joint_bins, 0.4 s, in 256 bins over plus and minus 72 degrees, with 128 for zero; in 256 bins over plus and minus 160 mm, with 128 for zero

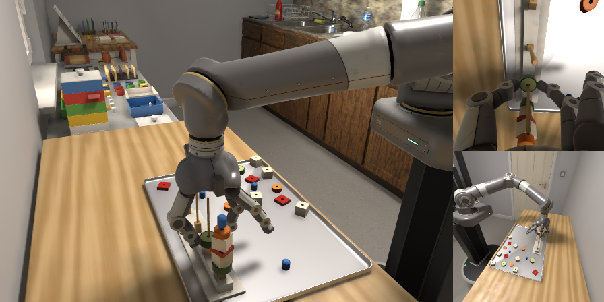R joints -58 72 -74 89 44 90 120, 650 164 77, 0 0 -100, -99 -15 0, 33, tips 0 -29 176, 30 114 166, 0 27 178, -30 111 167. Torso joints 746. Base. Camera 754 709 519, -22 -87 -44, -97 24 1

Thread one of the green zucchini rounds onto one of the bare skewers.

128 128 128 128 128 127 128 69 128 125 128 128 129 126 128 132 128 128 132 125 128 128 128 128
